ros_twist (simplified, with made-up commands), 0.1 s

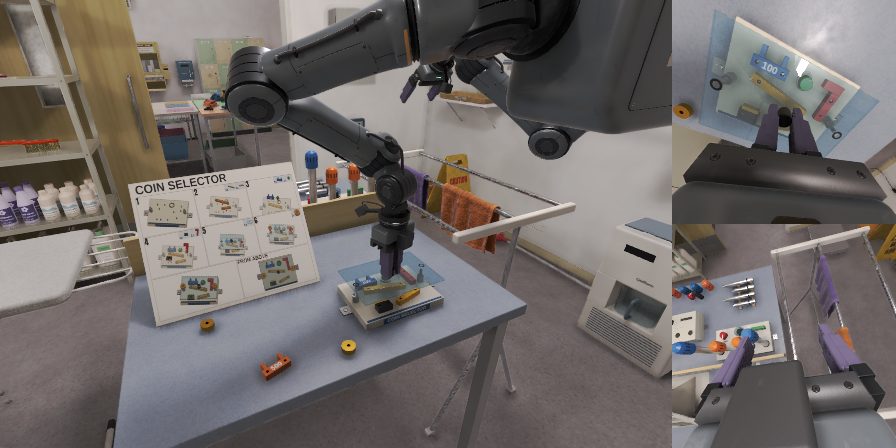R 608 -71 419, 70 0 -72, 0 -100 0, 94. L 219 246 84, 0 0 -100, 28 -96 0, 19. Base. Camera -359 627 547, 83 -35 -45, -39 -92 -2

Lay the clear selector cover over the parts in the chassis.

right_twist: {linear: {x: 0.000, y: 0.000, z: 0.000}, angular: {x: 0.00, y: 0.00, z: 0.00}}
right_gripper: {position: 0.094}
left_twist: {linear: {x: 0.004, y: 0.003, z: -0.043}, angular: {x: 0.00, y: 0.00, z: 0.00}}
left_gripper: {position: 0.000}
cmd_vel: {linear: {x: 0.000, y: 0.000}, angular: {z: 0.00}}
